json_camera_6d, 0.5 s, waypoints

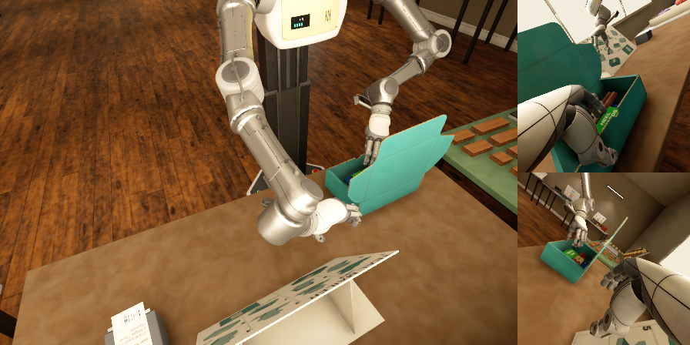R 192 140 766, 34 57 75, 81 -58 7, 69, tips 12 8 134, 25 93 136, 6 94 135, -11 95 131. L 382 -58 1053, -6 83 55, 19 -53 82, 69, tips 12 -8 134, 25 -94 135, 6 -94 135, -11 -94 131. Base. Camera 1595, -8 -71 -70
{"right": {"position": [0.192, 0.140, 0.766], "rotation": [-0.481, -0.581, 0.657, 0.808, -0.585, 0.074], "gripper": 0.069, "thumb": [0.012, 0.008, 0.134], "index": [0.025, 0.093, 0.136], "middle": [0.006, 0.094, 0.135], "ring": [-0.011, 0.095, 0.131]}, "left": {"position": [0.382, -0.058, 1.053], "rotation": [-0.980, -0.155, 0.128, 0.192, -0.534, 0.824], "gripper": 0.069, "thumb": [0.012, -0.008, 0.134], "index": [0.025, -0.094, 0.135], "middle": [0.006, -0.094, 0.135], "ring": [-0.011, -0.094, 0.131]}, "base": [0.000, 0.000, 0.000]}

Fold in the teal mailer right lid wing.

{"right": {"position": [0.242, 0.116, 0.818], "rotation": [-0.439, -0.607, 0.662, 0.711, -0.685, -0.157], "gripper": 0.069, "thumb": [0.012, 0.009, 0.134], "index": [0.025, 0.094, 0.135], "middle": [0.006, 0.094, 0.134], "ring": [-0.011, 0.094, 0.131]}, "left": {"position": [0.381, -0.058, 1.053], "rotation": [-0.980, -0.154, 0.128, 0.192, -0.535, 0.823], "gripper": 0.070, "thumb": [0.011, -0.008, 0.134], "index": [0.025, -0.094, 0.135], "middle": [0.006, -0.094, 0.135], "ring": [-0.011, -0.095, 0.131]}, "base": [0.000, 0.000, 0.000]}
